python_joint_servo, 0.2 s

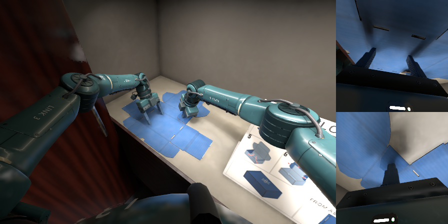R joints 80 -2 -98 43 -94 61 -71, 616 32 25, 23 18 -96, -85 -44 -28, 0. L joints 85 17 -122 34 -38 76 -113, 581 180 18, -20 -38 -90, 89 -47 0, 85. Torso joints 472. Base. Head 12 42. Camera 107 15 506, 73 15 -67, 20 -98 0
right.servo_j([1.389, -0.032, -1.704, 0.750, -1.645, 1.067, -1.241])
right.gripper.move(0.000)
left.servo_j([1.479, 0.305, -2.130, 0.596, -0.666, 1.330, -1.973])
left.gripper.move(0.085)
torso.move(0.472)
base.move(0.000, 0.000, 0.000)
head.move(0.201, 0.739)

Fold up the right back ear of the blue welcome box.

right.servo_j([1.376, -0.063, -1.699, 0.686, -1.637, 1.064, -1.278])
left.servo_j([1.437, 0.283, -2.130, 0.550, -0.668, 1.319, -2.001])
torso.move(0.470)
